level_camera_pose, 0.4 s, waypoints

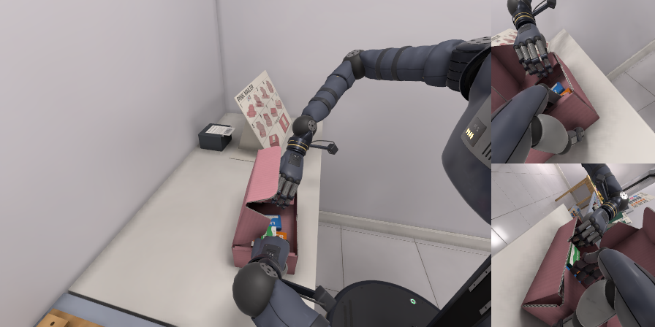R 92 484 525, -36 92 -13, -17 -20 -96, 73, tips 15 -6 124, 21 84 125, 4 82 125, -12 82 121, -27 82 109. L 56 522 324, 5 97 22, -28 23 -93, 5, tips 17 -39 124, 21 -60 124, 5 -58 124, -12 -63 121, -27 -60 109. Base. Camera 543, -2 56 83, 100 4 0
R523621381464592487483480404073t500500500i500500500m500500500r500500500l500500500 L514631331505597522472523407005t500500500i500500500m500500500r500500500l500500500 B500500500

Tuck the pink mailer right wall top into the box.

R523624382466594493483487402067t500505501i500496500m500497500r500493500l500495500 L514631331505597522471523407000t500490497i499507498m500506498l500499500
